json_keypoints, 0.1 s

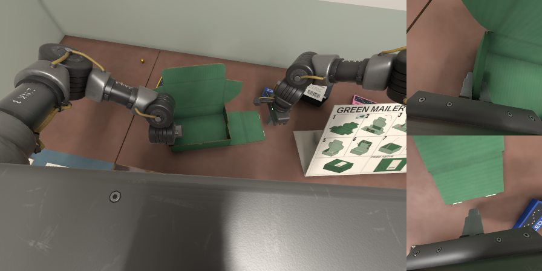R 503 -248 36, 0 0 -100, 98 18 0, 0. L 436 157 24, 43 8 -90, 18 -98 0, 9. Base. Camera 108 2 742, 41 3 -91, 6 -100 0
{"right": {"points": [503.2, -248.3, 155.9, 493.1, -249.9, 35.9, 512.8, -246.3, 35.9]}, "left": {"points": [384.6, 147.6, 132.3, 438.7, 142.4, 24.4, 433.4, 171.3, 24.3]}, "base": [0.0, 0.0, 0.000]}

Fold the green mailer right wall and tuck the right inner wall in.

{"right": {"points": [508.4, -246.4, 139.6, 498.2, -248.2, 19.6, 517.9, -244.6, 19.6]}, "left": {"points": [378.5, 150.9, 119.3, 437.0, 146.9, 13.6, 432.0, 175.4, 13.8]}}
